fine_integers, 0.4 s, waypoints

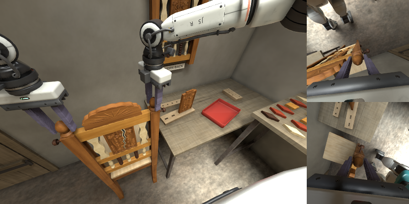R 478 -150 377, 0 0 -100, -96 -27 0, 48. L 467 180 378, 0 0 -100, 18 98 0, 48. Base. Head -20 41. Camera 149 -29 697, 70 -26 -66, -34 -94 0
47815,-14975,37695,-25003,18956,-7,4766,46697,17962,37756,-2826,-31279,64,4766,0,0,0,-3514,7225

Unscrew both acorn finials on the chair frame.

47814,-15021,37731,-18852,25089,-46,2366,46685,18059,37746,-9596,-29884,72,2366,12,-2,-5,-3510,7223
